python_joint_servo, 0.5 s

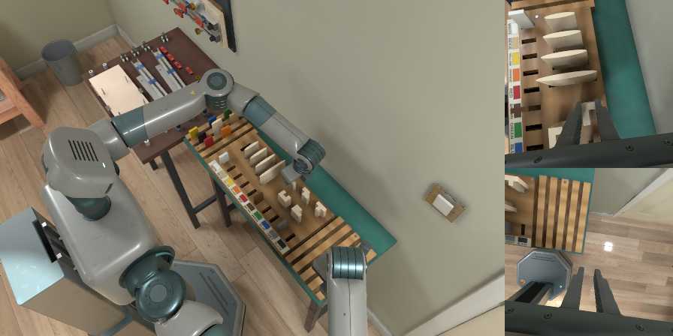R joints 94 82 -81 130 -81 99 -131, 407 -433 167, 0 0 -100, -1 -100 0, 21. L joints 92 -1 -106 77 -88 92 -12, 605 -36 32, 1 31 -95, 100 -1 0, 25. Torso joints 721. Base. Camera 144 -550 1200, 28 46 -84, 80 -60 -6
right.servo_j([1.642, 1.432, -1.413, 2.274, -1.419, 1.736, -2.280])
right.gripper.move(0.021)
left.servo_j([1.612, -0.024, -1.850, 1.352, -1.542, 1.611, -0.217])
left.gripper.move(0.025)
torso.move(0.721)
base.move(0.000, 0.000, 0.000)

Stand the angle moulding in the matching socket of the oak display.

left.servo_j([1.618, -0.022, -1.847, 1.355, -1.537, 1.616, -0.217])
left.gripper.move(0.035)
